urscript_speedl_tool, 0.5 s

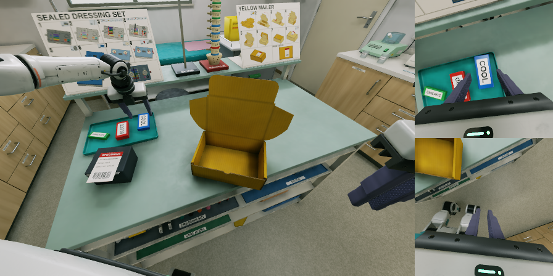R 298 284 116, 0 100 0, 98 0 -21, 22. L -311 427 574, -8 94 33, 97 0 25, 76. Base. Camera 496, 0 72 70, 100 0 0

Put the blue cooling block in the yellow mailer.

speedl(in_tool([0.000, 0.000, 0.000, 0.00, 0.00, 0.00]), a=5) # right
rq_move(212) # right
speedl(in_tool([0.000, -0.001, 0.089, 0.01, 0.00, -0.03]), a=5) # left
rq_move(104) # left
set_base([0.000, 0.000, 0.000])
